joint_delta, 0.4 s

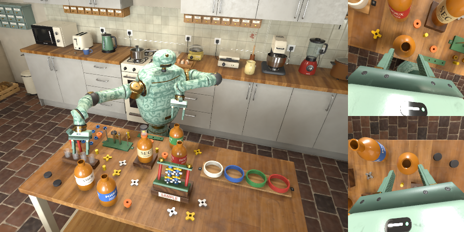R joints 65 96 -42 71 113 -96 -137, 401 -743 236, 31 -24 -92, -61 -79 1, 62. L joints 116 7 -88 109 -120 90 31, 410 -96 232, 25 -29 -92, -74 -68 1, 62. Torso joints 263. Base. Camera 1472 -903 1106, -68 50 -54, 58 81 2

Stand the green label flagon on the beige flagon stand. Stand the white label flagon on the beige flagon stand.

R490456495444456545458500 L472470474449480475494500 B500500500
